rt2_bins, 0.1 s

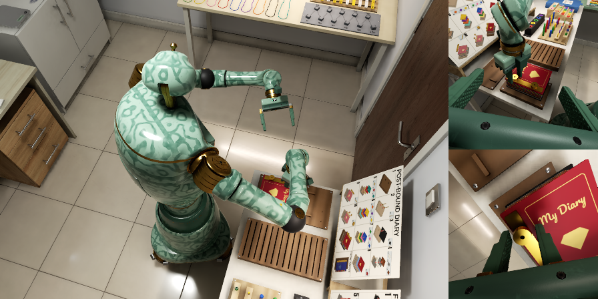R 413 -280 87, -1 0 -100, -93 -36 1, 35. L 462 -105 273, -38 -83 -40, -86 48 -19, 110. Base. Camera -187 -711 1521, 27 44 -86, 84 -55 -2

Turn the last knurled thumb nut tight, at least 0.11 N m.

0 128 128 128 129 127 168 169 128 128 128 128 128 128 0 128 128 128
